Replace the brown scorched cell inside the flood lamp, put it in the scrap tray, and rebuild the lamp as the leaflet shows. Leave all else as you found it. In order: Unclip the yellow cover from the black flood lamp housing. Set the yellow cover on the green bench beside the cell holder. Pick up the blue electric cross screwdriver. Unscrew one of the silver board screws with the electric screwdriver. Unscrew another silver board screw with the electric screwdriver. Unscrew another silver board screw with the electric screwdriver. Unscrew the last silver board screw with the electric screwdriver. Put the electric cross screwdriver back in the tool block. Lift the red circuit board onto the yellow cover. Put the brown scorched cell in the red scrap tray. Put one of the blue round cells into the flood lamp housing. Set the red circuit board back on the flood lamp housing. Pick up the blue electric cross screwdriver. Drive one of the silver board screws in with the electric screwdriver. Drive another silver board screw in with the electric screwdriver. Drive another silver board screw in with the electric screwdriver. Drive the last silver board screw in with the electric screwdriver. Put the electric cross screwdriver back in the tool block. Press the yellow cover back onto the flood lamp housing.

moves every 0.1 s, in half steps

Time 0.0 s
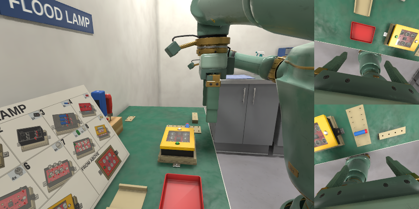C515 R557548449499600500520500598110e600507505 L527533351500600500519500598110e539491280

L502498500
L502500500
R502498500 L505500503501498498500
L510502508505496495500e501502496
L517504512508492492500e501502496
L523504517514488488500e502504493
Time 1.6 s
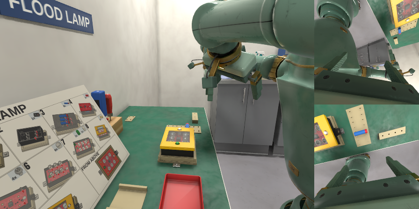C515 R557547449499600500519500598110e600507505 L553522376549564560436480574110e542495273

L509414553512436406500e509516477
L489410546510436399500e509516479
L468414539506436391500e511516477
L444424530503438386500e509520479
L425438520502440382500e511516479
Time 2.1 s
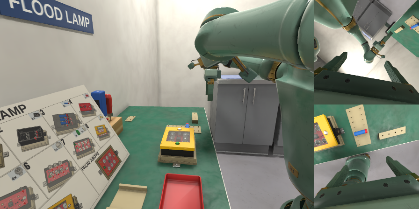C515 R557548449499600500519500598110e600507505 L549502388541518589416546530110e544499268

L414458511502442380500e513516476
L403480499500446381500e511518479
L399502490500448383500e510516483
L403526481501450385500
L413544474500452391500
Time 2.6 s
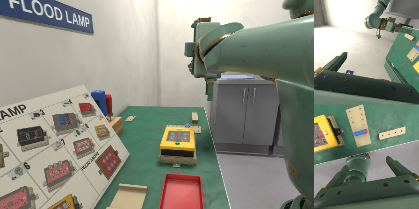C515 R557547449499600500519500598110e600507505 L524496388495496600498600504110e547502263

L424558467498456398500
L438566464498458406500
L454570462498460414500
L469570464498464422500
L479566466496470435500
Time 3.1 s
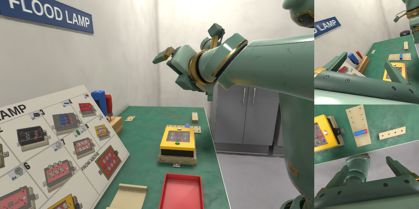C515 R557547449499600500519500598110e600507505 L507515378459521589577560522110e550504259

L490558469497474445500e505510495
L496548474497478455500
L499538480496482466500
L501526485496488476500
L502514491499494488500
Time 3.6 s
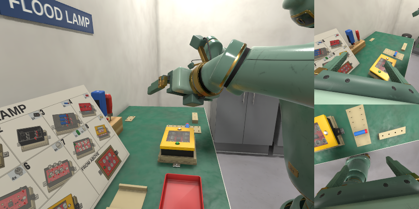C515 R557548449499600500519500598110e600507505 L505528371455539580589528537110e551506258

L501504496499498496500
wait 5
L502498500
hold
L502498500
hold
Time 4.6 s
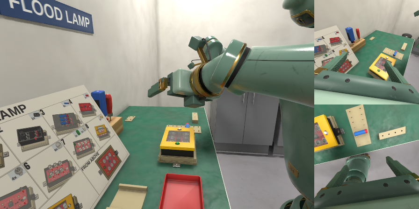C515 R557547449499600500519500598110e600507505 L505528371455541579589526538110e552505257

hold
B501499500
B503496500
B506492501
B510488501
B513484501
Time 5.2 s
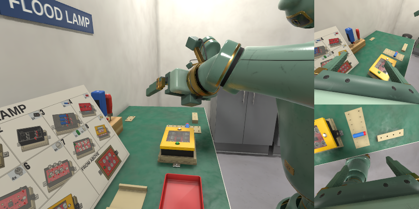C515 R555547453499600501519500598110e598507509 L504528374454540579589526538110e550505261

B516480502
B518477502
B520475502
B522473503
B523471503
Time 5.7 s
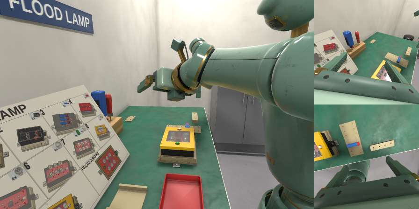C515 R547547466499600501518500598110e589507523 L496528387454541579589526538110e543505275

B523470502
B524470502
B524471503
B522472503
B521474502
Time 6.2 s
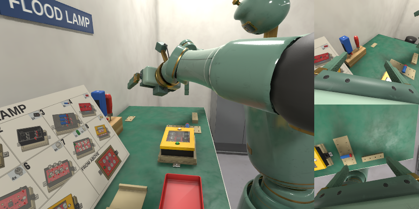C515 R536548483500600500518500598110e578507540 L486528404453541578588526539110e535505292

B519476502
B516479502
B514483502
B511487501
B508490501
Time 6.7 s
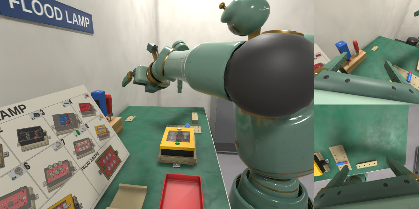C515 R530548495499600500517500599110e571507552 L480528415453541578588526540110e529505303

B504494500
hold
hold
hold
hold
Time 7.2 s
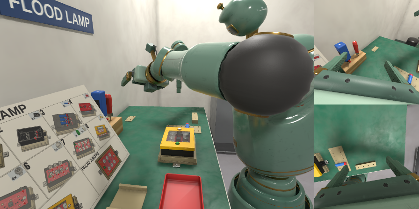C515 R529547496499600500517500599110e570507553 L479528416452541578588526540110e528505304

hold
hold
L502506500497496495460
L504512501493492487460
L505516503490490484460
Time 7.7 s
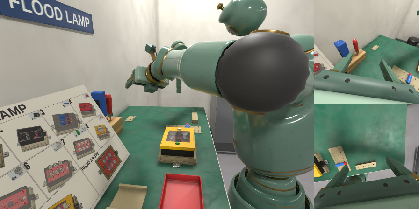C515 R529548496499600500517500599110e570507553 L480529416452545576588523542070e528504305

L507520504489490482460
L507524504487488479460
L509528504484484475483
L509530504483482473500
L511530503483482471500
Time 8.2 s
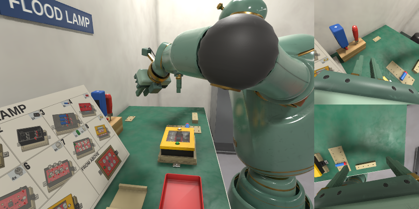C515 R529548496499600501517500599110e570507553 L481536418454563563585511551021e523498312

L511530503483482471500
L511528503483482473500
L511528503483484473500
L513528503483484471500
L513528503483482471500
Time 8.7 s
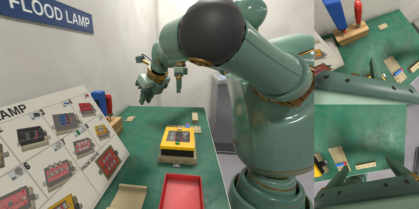C515 R529548496499600501517500599110e570507553 L484545418465582545577498564021e517491323

R501500498500500500460 L513528503483482471500
R501504485498500500460 L513528503483484471500e487474548
R498508467498500500460 L513528503483484471500e488476550
R494516442496500501460 L513526503483482473500e487484546
R491522420496500501460 L515524504483482473500
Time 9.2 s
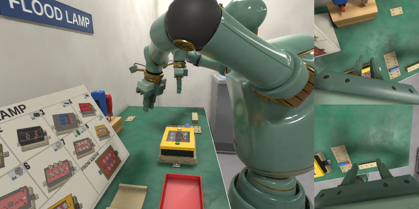C515 R529549491499600500517500599054e564508551 L487552419481594528565491576021e514485336

R492526407494500501461 L515526504483484471500
R491530403492500502500 L514526505483484471500
R490530401492502502500 L514524505483482473500
R492528399492502502500 L515522504483482473500
R491528397493500504500 L515524503483482473500
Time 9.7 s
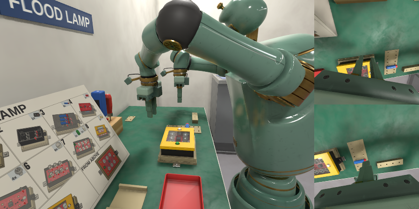C515 R526557467498600495518505598000e544513536 L491559421504599510548489587021e510485349

R492528399493500504500 L515524504483484473500
R490528400492500502500e442532422 L515522504485484471500e485526539
R493528403492500502500e450534422 L515522504485482471500e482538535
R493526413e460528429 L514522505483482473500e481542533
R494522425494500501500 L514520507483484473500e483546533
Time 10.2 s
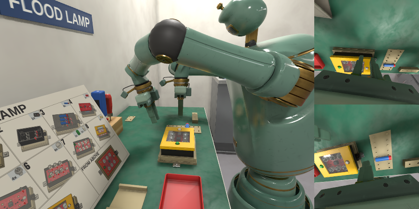C515 R523565438497599489517511598000e529520515 L495566422532595497529494595021e505493359

R495516446 L514518505486486477500e487544522
R497510464497500503500 L511514503489490482500e486552512
R499504480 L511510503490492486500e484570504
L507508502493492487500e487574499
L502506501496494493500e494546499
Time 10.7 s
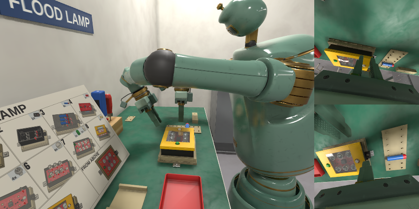C515 R522567429496599487517514598000e526523508 L498570423548587492518499598021e501509362

hold
L502500500
hold
R500502502 L502502500
R499510506 L509514502
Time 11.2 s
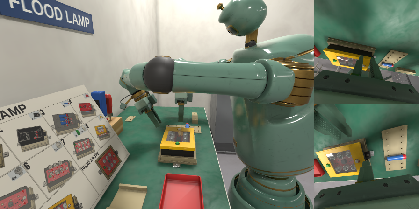C515 R522568429496599487517514598000e526523508 L498570423549587492517500598021e501511362

R498524509 L515532503498500500500
R496546509500502498500 L515546501
R498562507 L515548501
R501558504500500500500 L516532498
R502544501 L517512496
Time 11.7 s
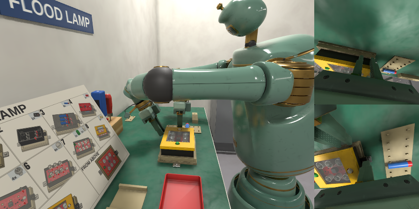C515 R521580431497599486518514597000e528530510 L502581423549587491518501598021e501517362

R502532500 L512500497
R502524500
L502496500
L502494500
R502518500 L502490500
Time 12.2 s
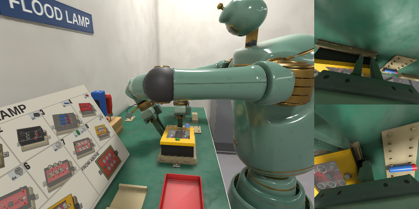C515 R522583431496599486518515597000e528532511 L503580423549587491517501598021e501517361

L502490501
L502488501
L502490500500502498500
hold
L502496500
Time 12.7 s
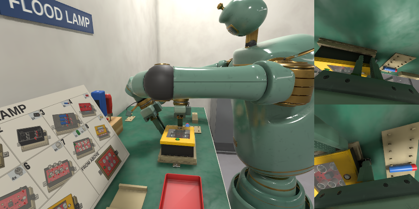C515 R522583431496599486518515597000e528532511 L503578423549587490518501598021e501515361

hold
hold
L492498500
R502516500 L482494502
R500502500 L482476502
